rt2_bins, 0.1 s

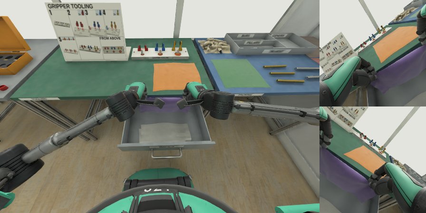R 464 -148 856, 28 8 -96, 96 5 29, 0, tips 14 44 123, 21 54 126, 4 53 125, -13 48 122, -28 50 109. L 469 50 859, 28 -9 -96, -96 6 -29, 0, tips 15 -45 124, 20 -59 126, 4 -56 124, -12 -53 121, -28 -55 109. Base. Head -3 46. Camera 150 -4 1248, 57 -3 -82, -5 -100 1

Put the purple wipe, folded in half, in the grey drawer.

0 128 128 123 128 128 128 255 128 128 128 128 128 128 128 128 128 128 128 128 128 128 128 128 128 123 128 127 128 254 128 128 128 128 128 128 128 128 128 128 128 128 128 128 128 128 128 128 128 128
